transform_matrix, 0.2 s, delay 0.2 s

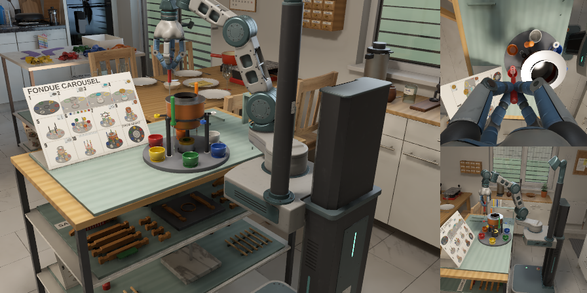R 548 114 343, 5 1 -100, -71 70 -3, 7, tips 0 -13 157, 13 0 157, 0 13 157, -13 0 157. Base. Camera -762 990 673, 70 -60 -39, -65 -76 1
matrix: -0.703 -0.710 0.046 0.548 -0.710 0.704 0.005 0.114 -0.036 -0.029 -0.999 0.343; gripper: 0.007; thumb: 0.000 -0.013 0.157; index: 0.013 0.000 0.157; middle: 0.000 0.013 0.157; ring: -0.013 0.000 0.157
base: 0.000 0.000 0.000

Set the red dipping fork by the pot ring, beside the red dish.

matrix: -0.704 -0.710 0.015 0.554 -0.710 0.704 0.003 0.114 -0.013 -0.008 -1.000 0.307; gripper: 0.000; thumb: 0.000 0.004 0.148; index: -0.013 0.000 0.139; middle: 0.000 -0.014 0.138; ring: 0.013 0.000 0.139
